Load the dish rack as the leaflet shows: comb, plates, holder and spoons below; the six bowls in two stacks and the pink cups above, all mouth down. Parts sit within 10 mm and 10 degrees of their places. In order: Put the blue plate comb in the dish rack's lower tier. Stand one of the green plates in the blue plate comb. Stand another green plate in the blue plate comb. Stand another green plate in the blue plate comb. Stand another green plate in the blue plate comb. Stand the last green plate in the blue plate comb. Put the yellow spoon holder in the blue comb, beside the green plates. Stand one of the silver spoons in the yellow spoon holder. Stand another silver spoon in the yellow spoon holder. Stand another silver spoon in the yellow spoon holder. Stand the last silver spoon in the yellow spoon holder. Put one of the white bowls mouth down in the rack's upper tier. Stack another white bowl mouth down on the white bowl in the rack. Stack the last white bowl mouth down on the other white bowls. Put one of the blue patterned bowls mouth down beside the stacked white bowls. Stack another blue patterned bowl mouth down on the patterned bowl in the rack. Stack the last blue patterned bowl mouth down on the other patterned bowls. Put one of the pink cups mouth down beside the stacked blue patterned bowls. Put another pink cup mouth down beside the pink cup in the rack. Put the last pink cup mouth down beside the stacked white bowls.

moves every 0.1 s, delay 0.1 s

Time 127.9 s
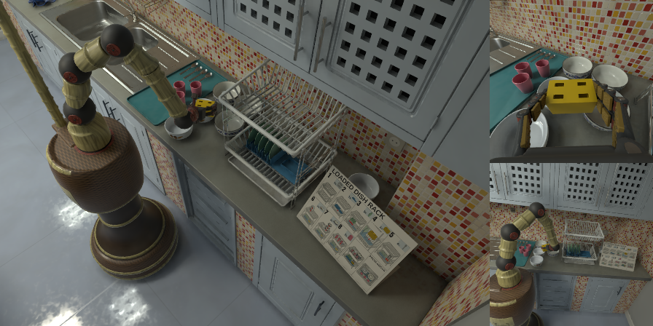C552 R450810579524551583597496474091e387682524

R505499445500516501500
R507499444500516502500
R510497444500515502500
R514496446499514502500
R518496448499513502500
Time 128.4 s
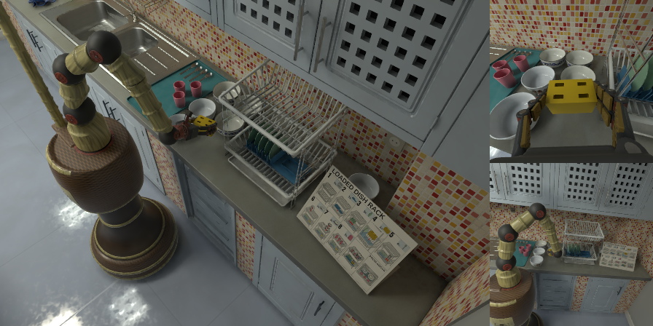C552 R453810549546552572585499447091e380680511

R523495449500512502500
R528494450500510502500
R533494453499508502500
R536494456499506501500
R538494459499505501500
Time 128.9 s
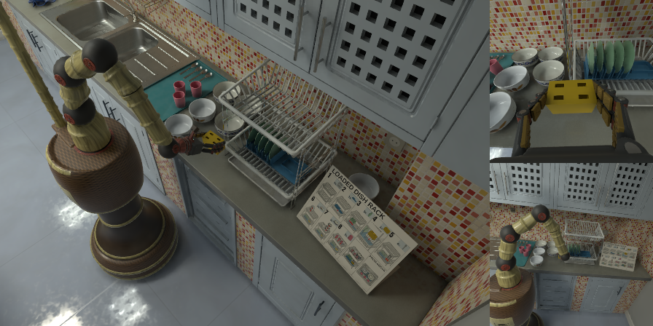C552 R466809523556554562573502432091e380681502

R539495460499504501500
R540496462
R541497462
R542498463499501499500
R542499465
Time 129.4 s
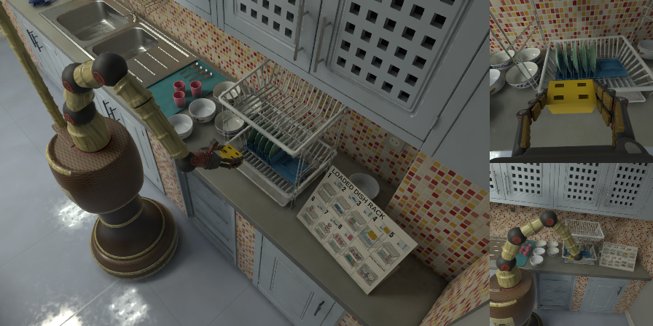C552 R487807502558556559570503429091e389688492

R542499466
R542499466499501500500
R542499466499500499500
R542500472499500499500
R541501482499500499500
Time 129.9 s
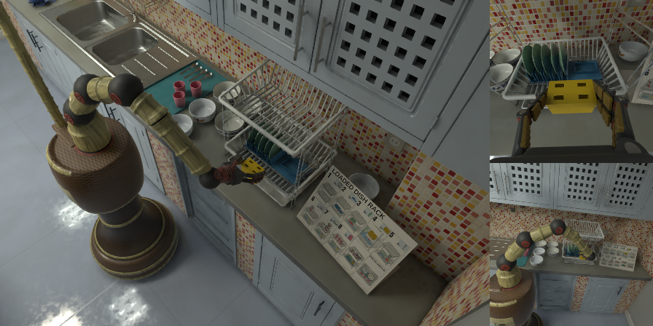C552 R511808483558557559570502429091e401702483

R540502500
R539504521
R537508535
R536512539
R534516537
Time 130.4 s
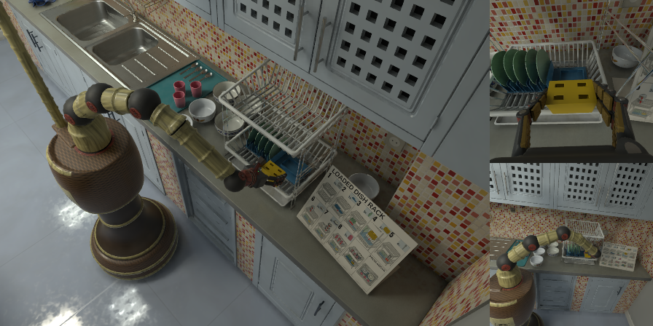C552 R532811486557557559571502429091e412716484

R533519535
R531517532
R526512529
R520507525
R515503520
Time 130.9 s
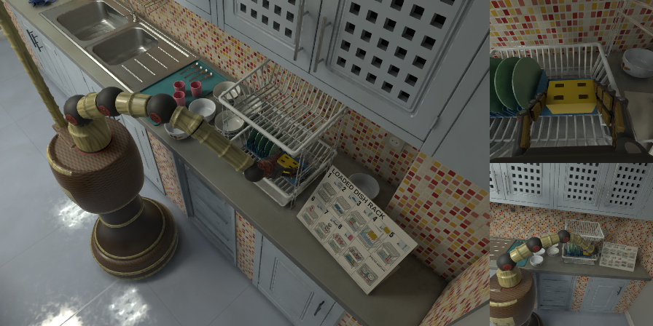C552 R550821503557557559571502429091e423730493

R509500512
R503499505
hold
hold
hold
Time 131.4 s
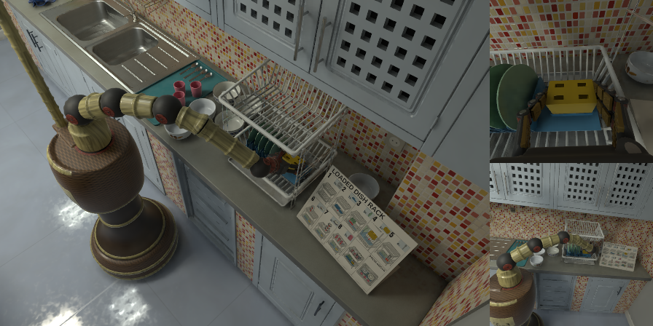C552 R555823508558557558570501429091e426734496

hold
R498498502
hold
R498497502
hold
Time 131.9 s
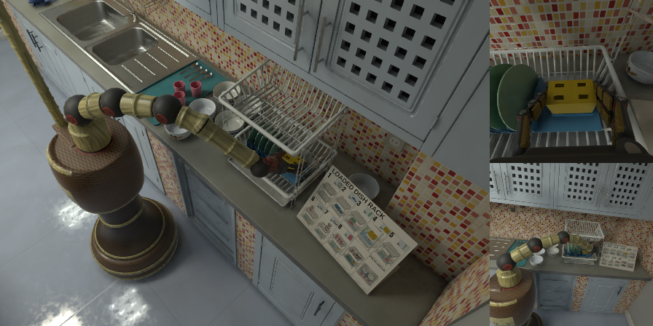C552 R555823509558557558570501429091e426734496

hold
hold
R498499500504500495500
R498500500508501491500
R498503499
R498503499503500497500
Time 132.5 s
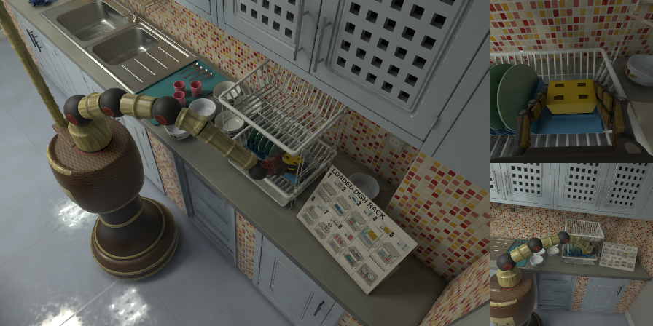C552 R555823509562550561570501429091e426735495

R497501499
R495500498500500500500
R496500499497500502500
R498501501495500504500
R500503502495500505500
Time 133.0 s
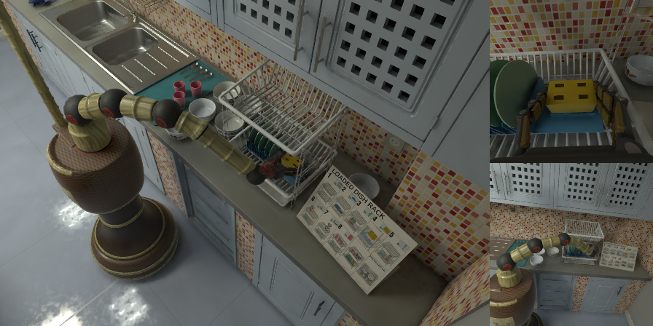C552 R554825508562548561570501429091e426737494

R501503502495500505500
R501504502496500504500
R501503503497500503500
R499502502498500502500
hold
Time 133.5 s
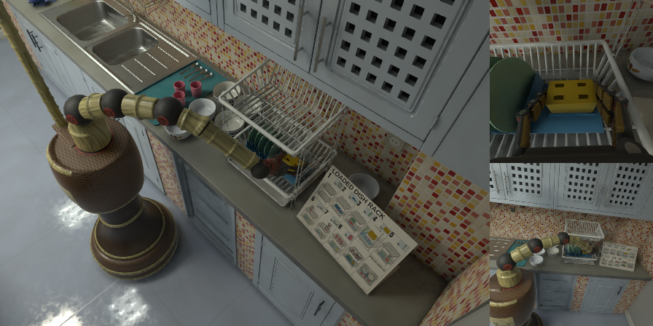C552 R556827509558558557570500429091e427737496

hold
R498501500500500500513
hold
hold
hold
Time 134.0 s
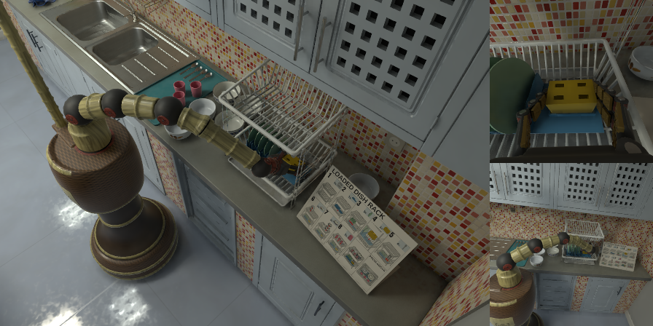C552 R556827509557559556570500429091e427737497

hold
hold
hold
hold
R497497500
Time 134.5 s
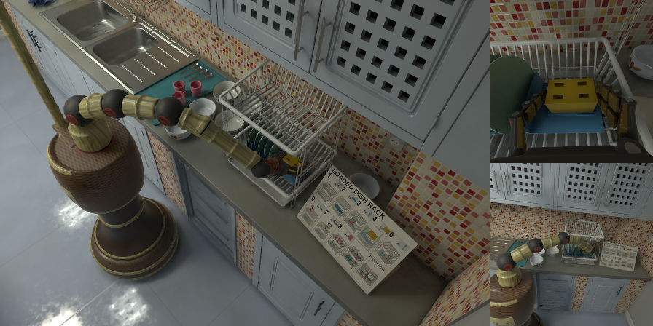C552 R556828509557559557570500429104e427737497

R494493496
R488488490
R482481484
R477476480
R474470477
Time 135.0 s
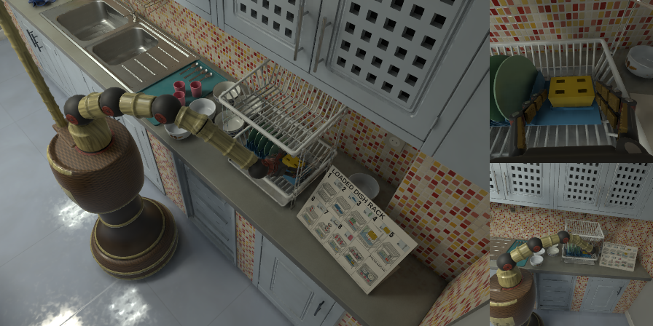C552 R552825505558559556570500428104e424731495

R471468474501500500460
R468468476500498500460
R463472480499495499460
R457483493497490497500
R451493505496485495500
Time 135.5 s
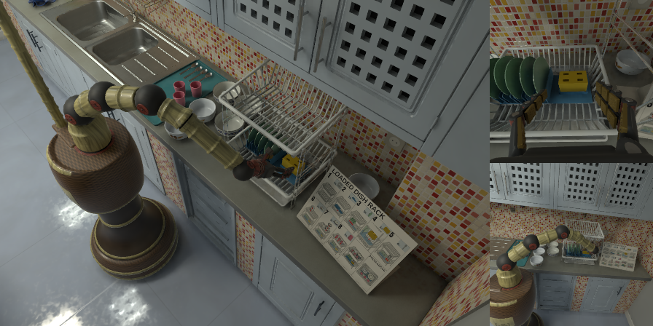C552 R538811494558559557571499429104e414715489

R448499514496483494460
R447500516496482493460
R447500518495481493460
R447499519495481493460
R448498522495481493464
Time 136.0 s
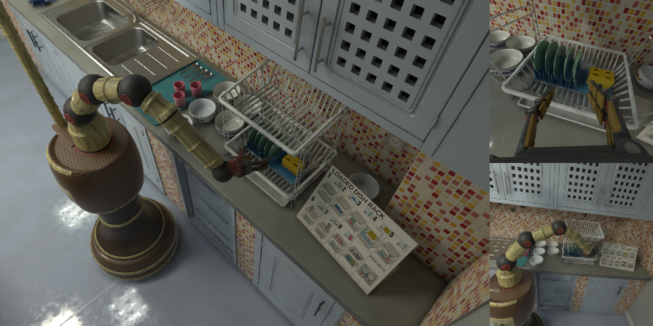C552 R510809499547558567587484453070e404704488

R449498524494481493500
R450497527494481494500
R452496530494482494500
R453496533494481493500
R455495535494481493500
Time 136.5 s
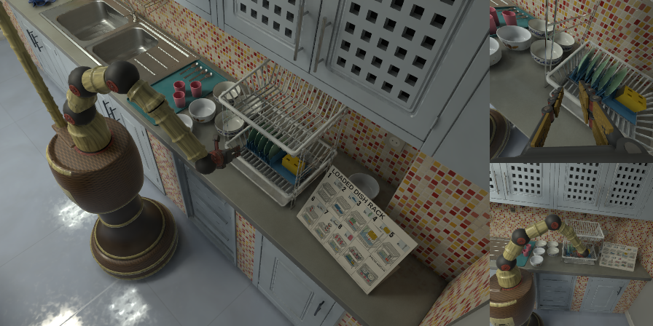C552 R484808511532560573594469485034e395693494

R457495538494481494500
R460494540494481494500
R463494543494482493500
R466493545494482493500
R469493548494481494500
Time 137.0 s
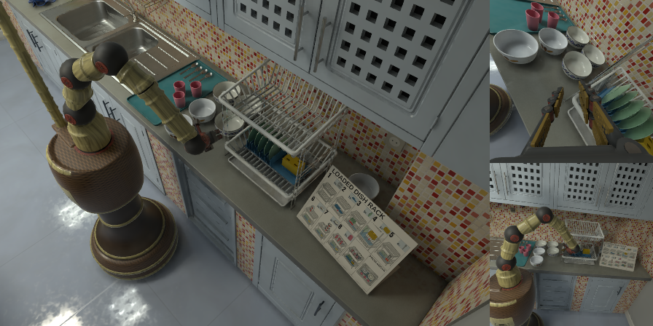C552 R463806531516566573588457519034e386683505

R473494549494481494500
R478495550494482494500
R481495551493482494500
R485495553493482494500
R488496555494482494500
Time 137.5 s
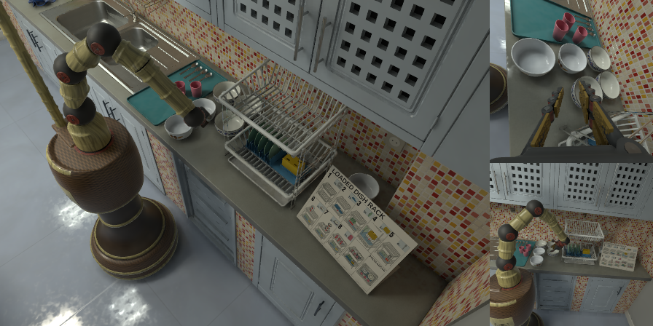C552 R450804558501574567571452551034e379677521

R492497555494482494500
R495498555494482495500
R499500555494483495500
R501502555494483495500
R502504555494482495500
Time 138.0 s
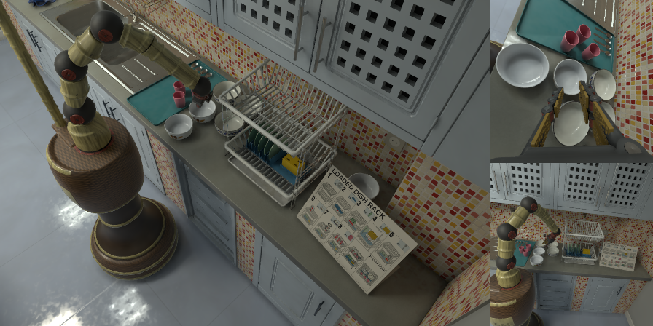C552 R446804587488582556545454577034e379676537

R504505555494482494500
R504507554495483494500
R504509553495483494500
R503511551494483495500
R502513550494483495500
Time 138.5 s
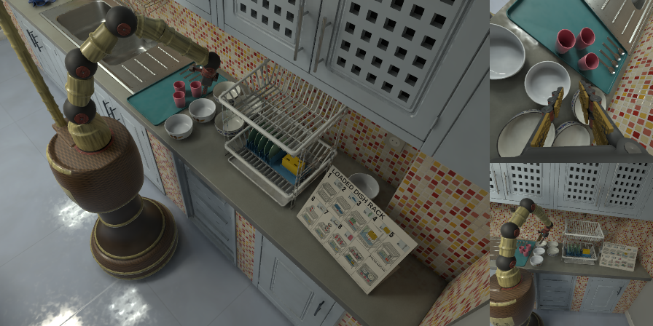C552 R449808616481590540513462592034e386683555

R500515550494483494500
R498516548495482494500
R495517547495482494500
R493519545494483494500
R490521545494483493500
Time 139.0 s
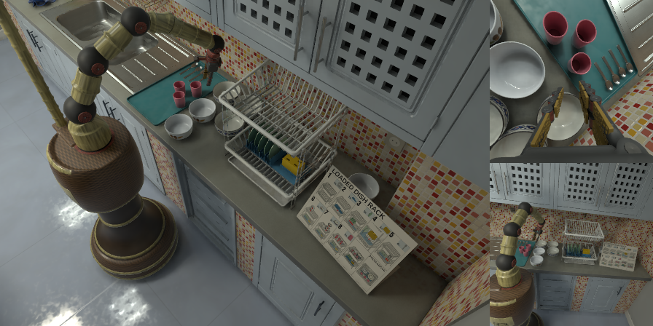C552 R449817643479595522479474594034e391695576

R488521544494483493500
R485522543494483494500
R484523542495483494500
R482524541495483494500
R481523539494483494500
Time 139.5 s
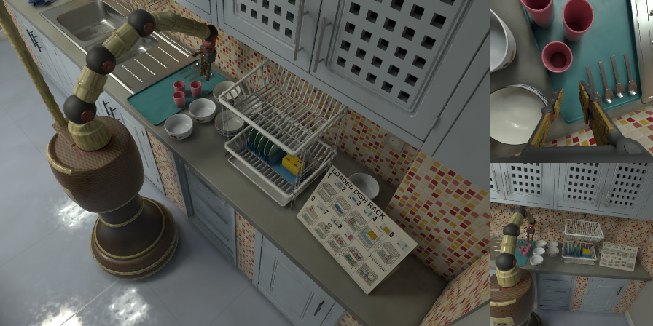C552 R442830667486599504448489584034e389710596

R483519532495486494500
R487515523497489496500
R493506511499494498500
R498500502
hold
